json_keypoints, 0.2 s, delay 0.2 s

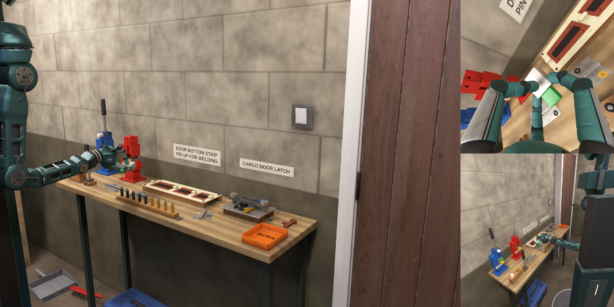R 305 375 139, 50 71 -49, -18 -47 -87, 26, tips 0 -6 143, 24 14 152, -26 15 152. Base. Camera 907 -1239 577, -8 97 -23, 100 8 -1
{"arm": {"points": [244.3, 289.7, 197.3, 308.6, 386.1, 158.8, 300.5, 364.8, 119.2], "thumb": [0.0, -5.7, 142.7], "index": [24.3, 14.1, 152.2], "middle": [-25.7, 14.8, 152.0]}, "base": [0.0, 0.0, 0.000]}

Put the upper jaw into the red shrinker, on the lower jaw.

{"arm": {"points": [234.9, 306.6, 202.2, 297.7, 398.6, 154.8, 291.7, 383.8, 128.3], "thumb": [0.0, -5.6, 142.7], "index": [-7.8, -4.5, 131.9], "middle": [6.9, -3.9, 131.9]}, "base": [0.2, 0.0, 0.000]}
